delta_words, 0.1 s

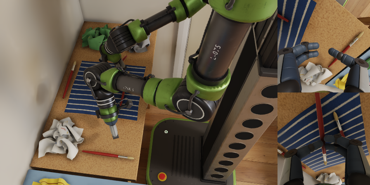R -134 885 726, 0 100 0, 84 0 -54, 3, tips 0 -11 129, 12 9 131, -12 9 131. L -122 882 457, 1 100 1, 29 0 -96, 22, tips 0 20 129, 12 -19 131, -12 -19 131. Base. Camera 1697, -2 82 57, 100 3 0

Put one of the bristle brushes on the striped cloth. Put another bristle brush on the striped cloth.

R right 17 down 5 near 27 ccw 10 close 3t500504498i500496498m500496498 L left 6 near 30 cw 11 close 1t500500500i500500500m500499500
